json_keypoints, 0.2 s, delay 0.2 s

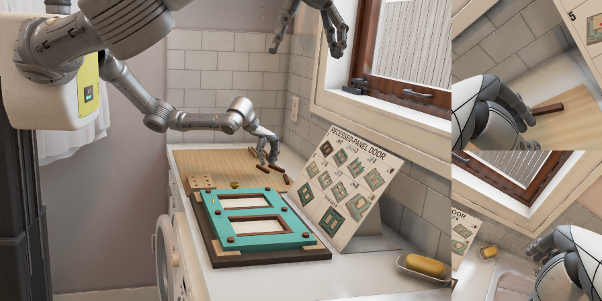R 626 -316 528, 0 0 -100, 99 -10 0, 104, tips 9 -10 133, 25 112 135, 7 113 135, -11 113 131. L 684 329 89, 5 2 -100, -93 -37 -5, 20, tips 16 -33 134, 24 -69 136, 7 -68 135, -11 -69 131. Base. Camera 423 -1147 560, 7 96 -28, 100 -6 5
{"right": {"points": [626.4, -316.4, 647.8, 564.6, -309.7, 528.0, 687.6, -322.7, 527.6], "thumb": [8.8, -9.9, 133.1], "index": [24.9, 112.2, 134.9], "middle": [6.5, 112.7, 135.3], "ring": [-11.4, 113.1, 131.3]}, "left": {"points": [678.2, 326.8, 208.7, 666.1, 321.6, 87.8, 702.7, 336.5, 90.0], "thumb": [15.6, -32.6, 134.4], "index": [24.5, -68.5, 135.7], "middle": [6.9, -68.4, 134.9], "ring": [-11.4, -69.4, 131.3]}, "base": [0.0, 0.0, 0.000]}

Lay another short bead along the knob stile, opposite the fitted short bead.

{"right": {"points": [626.4, -316.0, 647.9, 564.5, -309.3, 528.1, 687.5, -322.3, 527.7]}, "left": {"points": [683.3, 425.4, 205.0, 670.5, 419.7, 84.2, 707.2, 434.9, 86.1], "thumb": [15.3, -32.2, 134.4], "middle": [6.9, -67.7, 135.0], "ring": [-11.4, -68.8, 131.3]}}
